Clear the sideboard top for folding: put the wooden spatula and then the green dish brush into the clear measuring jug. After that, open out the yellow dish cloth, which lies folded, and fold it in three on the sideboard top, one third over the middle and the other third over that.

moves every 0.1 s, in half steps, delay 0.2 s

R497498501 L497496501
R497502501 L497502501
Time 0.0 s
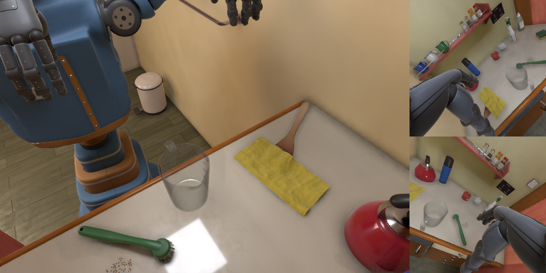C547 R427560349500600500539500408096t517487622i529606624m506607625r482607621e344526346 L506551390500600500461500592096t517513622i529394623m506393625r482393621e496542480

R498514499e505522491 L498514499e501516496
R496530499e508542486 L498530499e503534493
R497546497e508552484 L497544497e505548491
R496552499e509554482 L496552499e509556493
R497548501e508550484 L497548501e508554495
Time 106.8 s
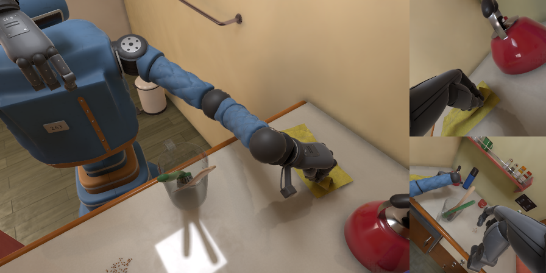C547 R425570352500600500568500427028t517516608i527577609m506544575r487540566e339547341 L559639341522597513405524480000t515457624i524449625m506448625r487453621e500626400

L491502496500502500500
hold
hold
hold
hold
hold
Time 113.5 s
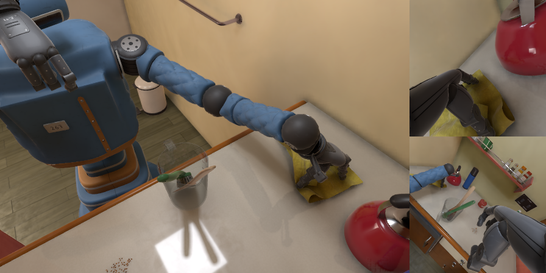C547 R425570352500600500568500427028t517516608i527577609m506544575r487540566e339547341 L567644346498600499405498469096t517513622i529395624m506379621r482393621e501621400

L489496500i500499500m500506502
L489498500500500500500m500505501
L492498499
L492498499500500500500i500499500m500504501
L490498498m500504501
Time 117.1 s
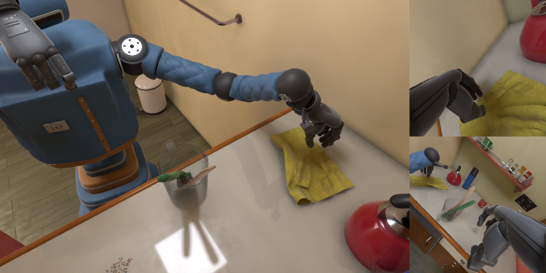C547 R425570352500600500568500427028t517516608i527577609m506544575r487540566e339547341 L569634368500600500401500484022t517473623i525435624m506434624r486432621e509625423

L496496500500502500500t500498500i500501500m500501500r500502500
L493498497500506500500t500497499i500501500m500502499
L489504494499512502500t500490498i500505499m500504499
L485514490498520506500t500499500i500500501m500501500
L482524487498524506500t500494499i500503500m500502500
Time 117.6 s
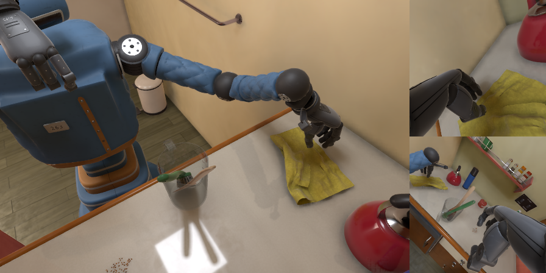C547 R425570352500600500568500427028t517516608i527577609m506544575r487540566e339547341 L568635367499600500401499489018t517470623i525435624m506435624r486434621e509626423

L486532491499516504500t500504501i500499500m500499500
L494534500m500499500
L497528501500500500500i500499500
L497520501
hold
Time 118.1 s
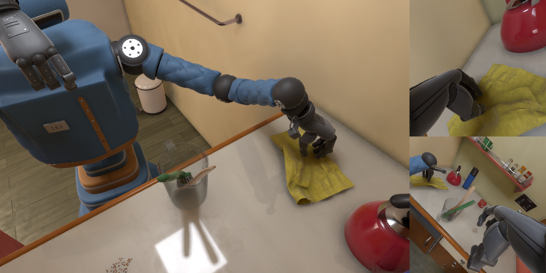C547 R425570352500600500568500427028t517516608i527577609m506544575r487540566e339547341 L566643365496600500400496500019t517471623i525435624m506435624r486434621e509631427

hold
hold
L490500503501500498500t500504500i500496500m500496500r500497500
L484500503501500496500t500509500i501489500m500489500r499492500
L485500501t500514500i502482500m500482500r499487500
L489500500501500498500t500520500i502477500m500477500r499485500
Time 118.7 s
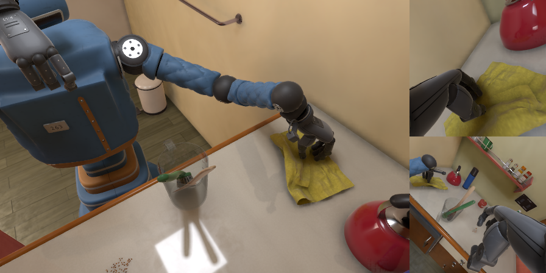C547 R425570352500600500568500427028t517516608i527577609m506544575r487540566e339547341 L565644365498600499400498500023t517473623i525433624m506433624r486433621e508632428

L489500500t500525499i503473498m500474498r498483500
L490500503t500528498i503472497m500473497r498483500
L490500503500500500500t500529495i502477497m500472496r499484499
L490498503t500526491i501492499m500474495r499486499
L491496501t500515494i500502501m500482496r499491500
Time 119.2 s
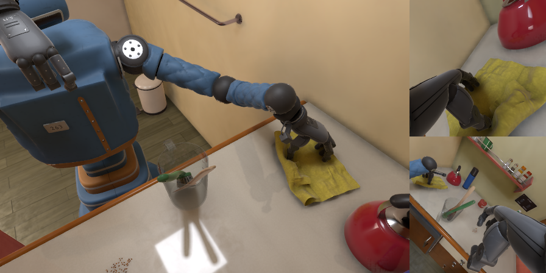C547 R425570352500600500568500427028t517516608i527577609m506544575r487540566e339547341 L562645365499600500400499500094t517506623i529395622m506397622r483407622e508633429

L491494501t500496501i499505502m500503502r499494500
L489496500501500498500t500489505m500514505r500496500
L491498501t500489505m500514506
L491498501m500508503
L490496503
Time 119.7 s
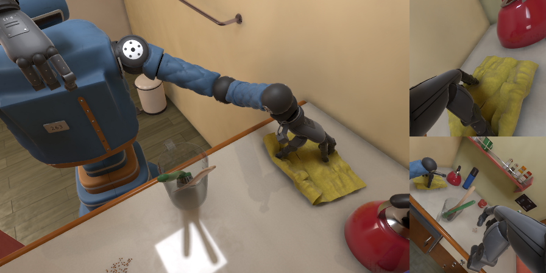C547 R425570352500600500568500427028t517516608i527577609m506544575r487540566e339547341 L561645365500600500400500500096t517517620i529395624m506388623r482394621e508634429

L490498503m500504501
L491498501
L489498500m500503501
L489500500500500500500m500503501
L491500501
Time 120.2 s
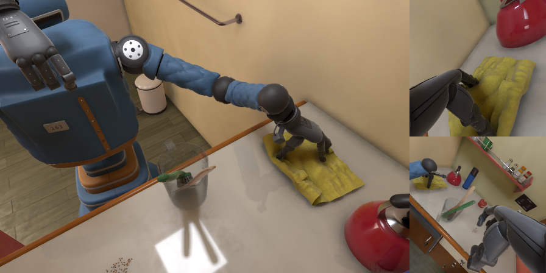C547 R425570352500600500568500427028t517516608i527577609m506544575r487540566e339547341 L559644365500600500400500500096t517513622i529396624m506392624r482393621e508634429

L491500501
L491500501m500504500
L489500500
L489500502
L490500503m500502501
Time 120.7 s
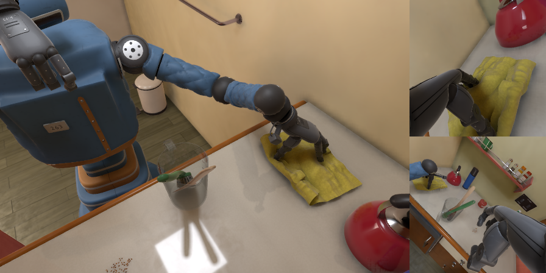C547 R425570352500600500568500427028t517516608i527577609m506544575r487540566e339547341 L557645365501600500400501500096t517513622i529396624m506393624r482393621e508635430

L491500501
L491500501
L491500501m500502501
L491500501
hold
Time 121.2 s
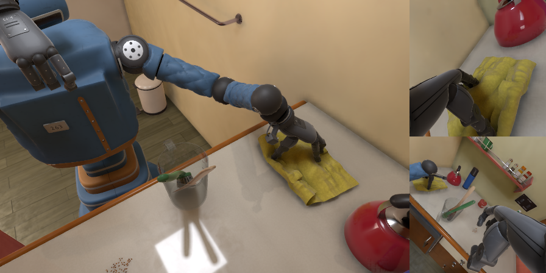C547 R425570352500600500568500427028t517516608i527577609m506544575r487540566e339547341 L555645365501600500400501500096t517513622i529395624m506393624r482393621e508635430

hold
hold
L497484501t500497501i500503501m500505500r500503500
L497468501t500491502i499509501m500510500r501509500
L498454495498494499500t500489502i499511501m500511500r501512500
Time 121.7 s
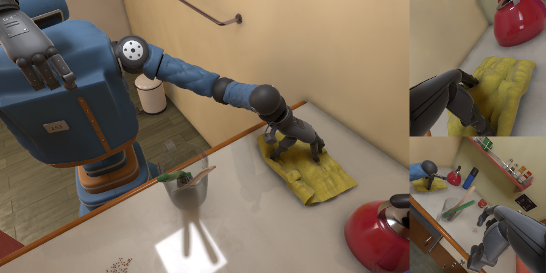C547 R425570352500600500568500427028t517516608i527577609m506544575r487540566e339547341 L555644365501600500400501500096t517512622i529396624m506395625r482394621e508635430

L495450485498488499500t500489501i499510500m500512500r501512500e503470463
L493462472500480500500t500489500i499509499m500512500r501512500e502462454
L493476463500474500500t500490500i499509500m500512500r501512500e505448459
L494488466500476500500t500490500i499510500m500512500r501512500e505448470
L498490478500482500500t499490500i499511500m500512500r501512500e503456480
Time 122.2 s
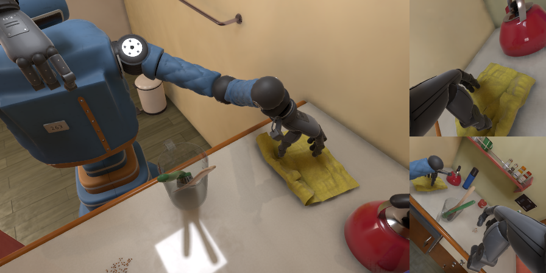C547 R425570352500600500568500427028t517516608i527577609m506544575r487540566e339547341 L554635359500600500401500487065t517495624i527414625m506413625r484414621e509626421

L497494490500490500500t499491500i499510500m500512500r501512500e500478487
L497496497t500491500i499512500m500512500r501512500e499494491
Lt500491500m500506500r500505500e500500496
R497496501 Lt500490500i499507500m500506500r500505500
Lt500494499i500506499m500503499r500504500
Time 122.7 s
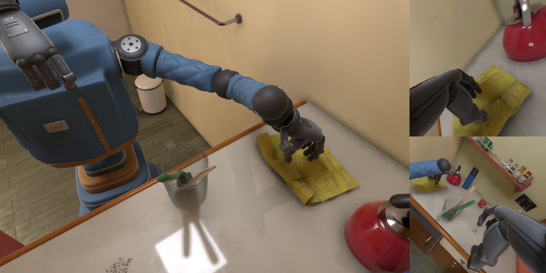C547 R425570352500600500568500427028t517516608i527577609m506544575r487540566e339547341 L554634356500600500403500478034t517481624i526431625m506431625r485431621e509620419

Lt502480494i499514496m500509497
L497496503t500497500i500502500m500503500r500503500
Lt500499501i500498501
Lt500502501i500498501m500499501
Lt500501500i500499500m500499500
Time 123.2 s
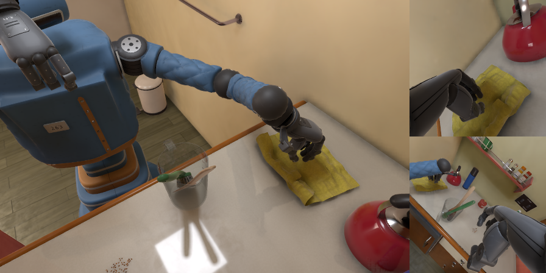C547 R425570352500600500568500427028t517516608i527577609m506544575r487540566e339547341 L554634356500600500402500478015t517469623i525438624m506437624r486436621e509620419

L496498500498500499500i500499500
L491508501496500500500
L489520502493500502500
L487530501492500504500
L487536501492500504500
L489532502
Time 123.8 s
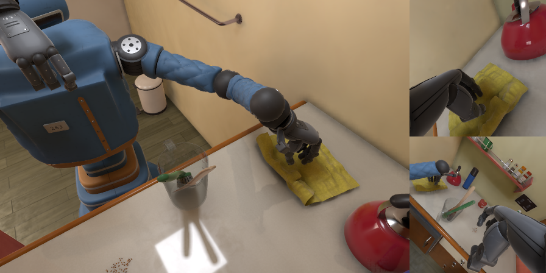C547 R425570352500600500568500427028t517516608i527577609m506544575r487540566e339547341 L552639356499600496403498478017t517470623i525436625m506436624r486436621e510623421

L493522502
L496510500
hold
Lt500499500i500501500r500504500
Lt500494499i500504499m500501500r500506500
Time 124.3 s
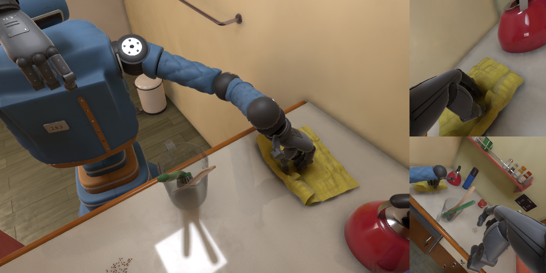C547 R425570352500600500568500427028t517516608i527577609m506544575r487540566e339547341 L551644356498600494403497478017t517470623i525436625m506436624r486436621e509626424

Lt501492499i500505499m500502500r500504500
L492498499t500503502i501494502m500493502r499492502
L484498498500500496500t499528504i502473504m500478504r497470503
L484498498t499545500i504458500m500463502r496457500
L487502500501500498500t500541495i504462496m500462498
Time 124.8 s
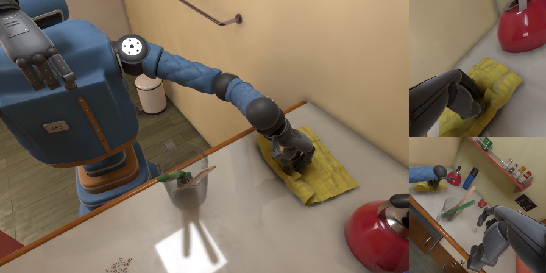C547 R425570352500600500568500427028t517516608i527577609m506544575r487540566e339547341 L550644355500600494402498478027t517474626i525431627m506430626r485429624e509626424

L492504499t501529493m500466496r498481496
L492504499500500500500t501511497i501493498m500477495
L491500501t500501500i500498499m500487497
L489496500
L491494501501500498500t500498501m500506502
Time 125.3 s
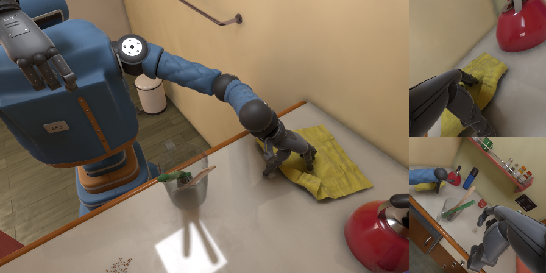C547 R425570352500600500568500427028t517516608i527577609m506544575r487540566e339547341 L548645355501600494402500478096t517515621i529394623m506384622r482394621e509627424

L490496498m500510503
L490496498
L491496501m500505501
L491498501
L491498501m500503500
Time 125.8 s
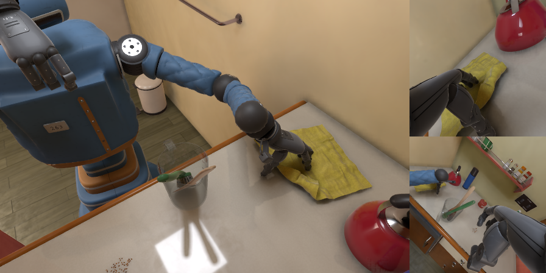C547 R425570352500600500568500427028t517516608i527577609m506544575r487540566e339547341 L546644354502600495402501478096t517513622i529394623m506391624r482393621e509628423

L492498499m500503501
L492498499
L491498501500500500500e501494498
L489498500e503490503
L491498501e502492501
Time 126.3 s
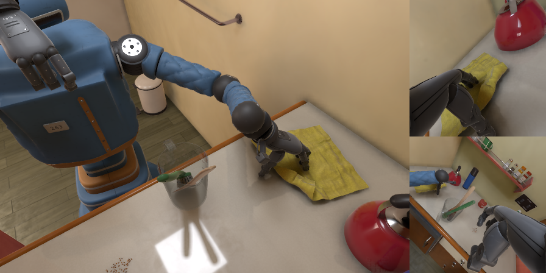C547 R425570352500600500568500427028t517516608i527577609m506544575r487540566e339547341 L544644354502600495402501478096t517513622i529394623m506393625r482393621e509627423

L492498499e501496498
L490498498e501494498
L490498498e501494498
L491498501500500500500e501496498
L491500501e501496498
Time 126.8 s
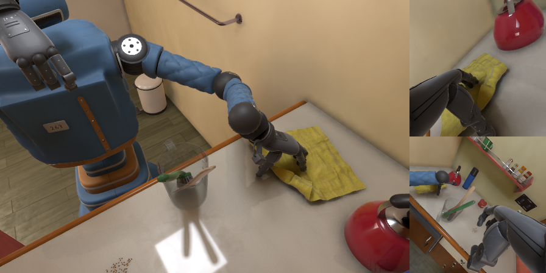C547 R425570352500600500568500427028t517516608i527577609m506544575r487540566e339547341 L542644353502600495402501478096t517513622i529394623m506393625r482393621e509625424

L492500499e501496498
L492498499e501496498
L492498499e501498498
L492498499e499498497
Lm500503500e499498497
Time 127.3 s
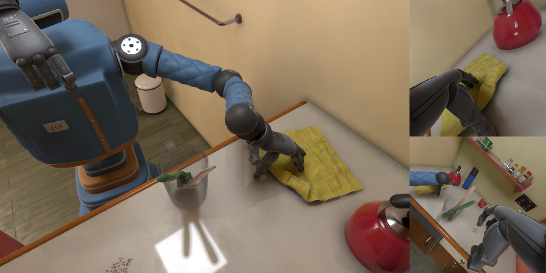C547 R425570352500600500568500427028t517516608i527577609m506544575r487540566e339547341 L541645353503600495402502478096t517513622i529394623m506392625r482393621e510624424

hold
L496498500
Lm500502501
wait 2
L497484501t500497501i499508502m500504501r500504500e503486497
L497468501t500492502i499513502m500509500r501509500e507468498
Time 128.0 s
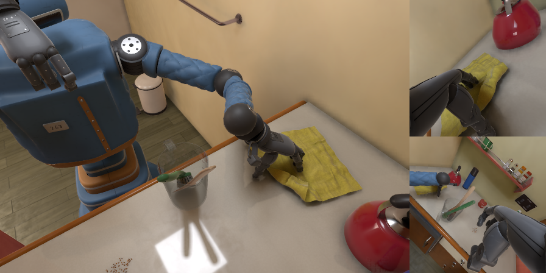C547 R425570352500600500568500427028t517516608i527577609m506544575r487540566e339547341 L540645353503600495403502478096t517513622i529394623m506394625r482393621e510623424

L502452501t500489502i499515501m500511500r501513500e508456496
L505448498500498500500t499487501i499511500m500510500r501513500e505454493
L518458492500496500500t499488500i499510500m500511500r501513500e500466478
L531474486502496501500t500490500i499511500m500511500r501513500e494480470
L534488483502496501500t500490500i499511500m500512500r501512500
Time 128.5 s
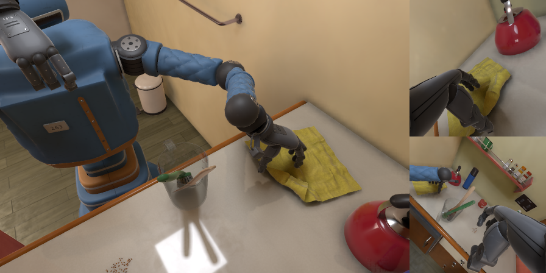C547 R425570352500600500568500427028t517516608i527577609m506544575r487540566e339547341 L542635352503600495403501477074t517500624i527412625m506407625r483409621e512613423

L536494484502494501500t500489500i499511500m500512500r501512500
L534498483502494501500t500490500i499512500m500512500r501512500
L536496484502494501500t500491500i499512500m500513500r501512500
L536496484502494501500t500490500i499507500m500512500r500505500
L534496483502494501500t500490499i500504499m500506499r500505500
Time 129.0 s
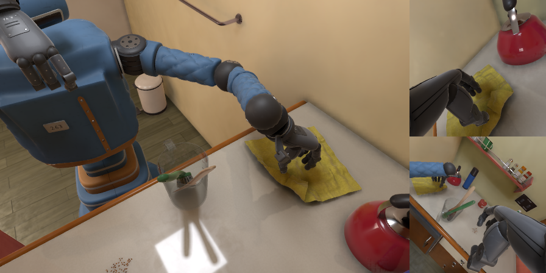C547 R425570352500600500568500427028t517516608i527577609m506544575r487540566e339547341 L552634348501600497404500472040t517484624i526430625m506426625r485429621e509610414

L531496486503496499500t500497499i500504499
L526496488503496499500t501486496i499510497m500506498
L513496494t500497500i500500501m500502500
Li500497501
Lt500499500i500499500m500501500
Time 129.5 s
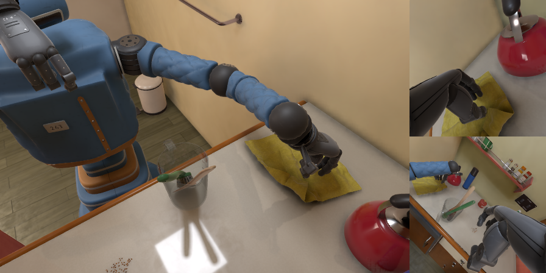C547 R425570352500600500568500427028t517516608i527577609m506544575r487540566e339547341 L561634343500600500405500468014t517469622i525441623m506437624r486436621e505607405

Lt500500501i500498500m500499501
hold
hold
Lm500499500
L496498500
hold
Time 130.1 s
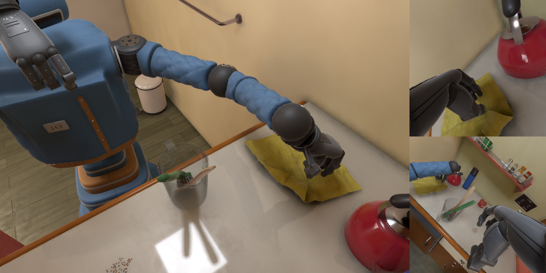C547 R425570352500600500568500427028t517516608i527577609m506544575r487540566e339547341 L561634343500600500405500468018t517470624i525436625m506436625r486436621e505607405

hold
hold
L495502502498494499500
L492508505496486500500
L487518506495476502500
L483524506494470504500
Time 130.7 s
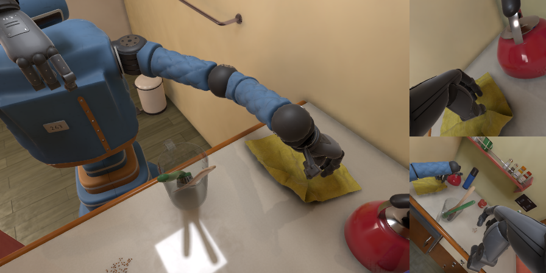C547 R425570352500600500568500427028t517516608i527577609m506544575r487540566e339547341 L561635343500600499406500465018t517470624i525436625m506436625r486436621e505608405

L485528507495472502500
L488528504497480501500
L492524504497490501500
L495518502
L497508503500498500500
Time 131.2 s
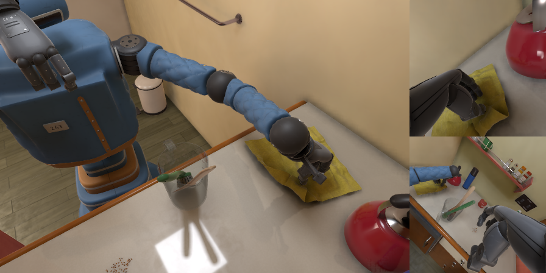C547 R425570352500600500568500427028t517516608i527577609m506544575r487540566e339547341 L558642344498600495416496445018t517470624i525436625m506436625r486436621e504612403

hold
L497500501
hold
hold
L492500499501502498500t500502500i500498500m500497501r500498500
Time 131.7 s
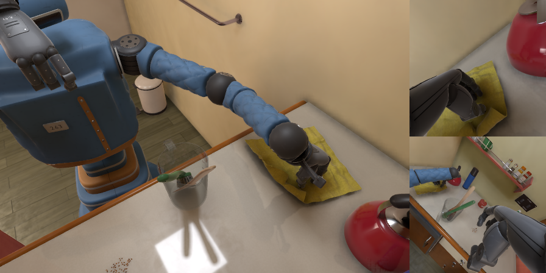C547 R425570352500600500568500427028t517516608i527577609m506544575r487540566e339547341 L558644344499600494417496444017t517470624i525436625m506437624r486436621e504612403

L485500494504502495500t500508500i501491500m500490501r499492500
L485500494t500514500i502484500m500483500r499489500
L489500496t500520499i502482500m500477499r499488500
L493500497501500498500t500525498i502483500m500472498r499486501
L492500499t500528497i502481499m500471497r498483501
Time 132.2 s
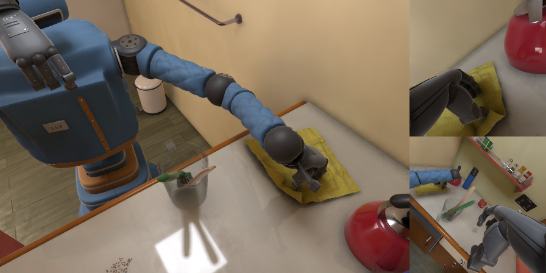C547 R425570352500600500568500427028t517516608i527577609m506544575r487540566e339547341 L556644343501600496417498445044t517483624i526422625m506422624r485425621e503613402

L490498498t501529496i502478498m500471496r498482500
L490498498t501519497i502477496m500474495r498481499
L491496496501500498500t500505500i501486497m500494501r499485499
L491496496t499497501i500498500m500507504
L491496496i500504502m500511505r500496500
